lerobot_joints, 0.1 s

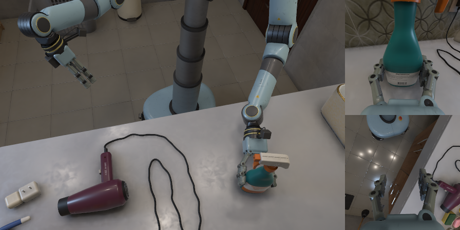R joints 37 -2 70 18 -115 22, 523 -160 129, -18 30 -94, 27 93 24, 78. L joints -3 20 74 -84 -23 -69, 524 509 54, 86 47 -19, 47 -88 -1, 79. Torso joints 542. Camera 884 395 797, -49 -26 -83, -52 86 3
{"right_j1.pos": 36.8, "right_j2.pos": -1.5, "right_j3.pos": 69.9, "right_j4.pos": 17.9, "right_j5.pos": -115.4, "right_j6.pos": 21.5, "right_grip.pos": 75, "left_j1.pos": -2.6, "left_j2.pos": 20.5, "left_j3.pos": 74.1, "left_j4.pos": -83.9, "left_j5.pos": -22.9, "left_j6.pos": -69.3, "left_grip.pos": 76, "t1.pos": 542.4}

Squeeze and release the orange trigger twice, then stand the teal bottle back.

{"right_j1.pos": 36.8, "right_j2.pos": -1.5, "right_j3.pos": 69.9, "right_j4.pos": 17.9, "right_j5.pos": -115.4, "right_j6.pos": 21.5, "right_grip.pos": 75, "left_j1.pos": -2.6, "left_j2.pos": 20.5, "left_j3.pos": 73.9, "left_j4.pos": -84.1, "left_j5.pos": -22.9, "left_j6.pos": -69.0, "left_grip.pos": 73, "t1.pos": 542.4}
